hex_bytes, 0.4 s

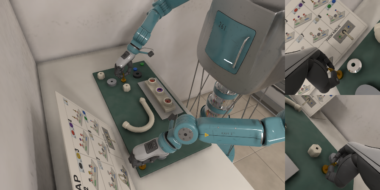R -80 643 784, -7 100 -5, -81 -8 -57, 0, tips 18 36 107, 19 56 108, 6 43 74. L 18 643 319, -8 100 -2, 97 8 24, 0, tips 17 -36 107, 19 -54 108, 6 -44 74. Base. Camera 1480, 2 70 71, 100 -3 0

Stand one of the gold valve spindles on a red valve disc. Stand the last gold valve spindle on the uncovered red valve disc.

82C7E97A18007FE80FFFB80B81B7DE80A7EB7E07FF7FC7DD82C8157AF800805839FF680E7ED7DE80D8257DF8018017D8800800800
